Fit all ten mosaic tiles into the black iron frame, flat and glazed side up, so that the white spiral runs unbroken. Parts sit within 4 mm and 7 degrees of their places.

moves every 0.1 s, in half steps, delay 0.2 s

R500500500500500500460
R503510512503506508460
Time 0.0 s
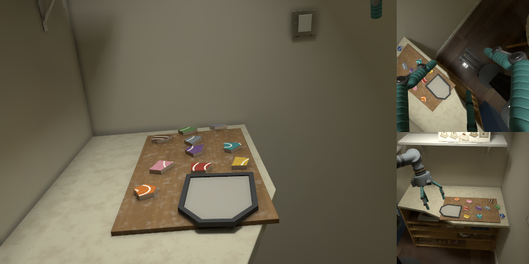C519 R578497402522593530597481485128e609432344

R507524531508518519460
R515540554514532529500
R520556574517544538500
R521560582514548541500
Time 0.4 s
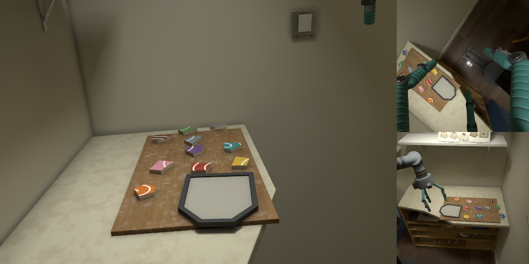C519 R580502408515593532596494472128e612432344

R520556576513544541500
R515544561511534537460
R511530541511520531460
R506516523508510521460
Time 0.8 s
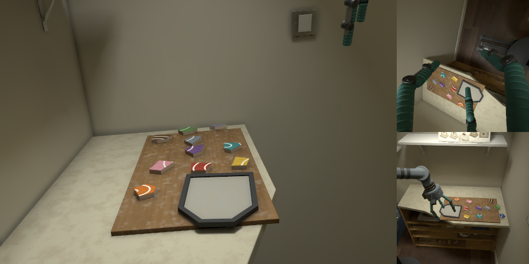C519 R584514424500593537579523444106e615433348

R503506508
hold
hold
hold
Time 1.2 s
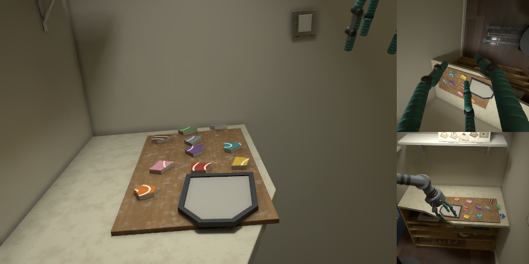C519 R585516427493591541574532441070e618433348

hold
hold
B505500505
B512500512
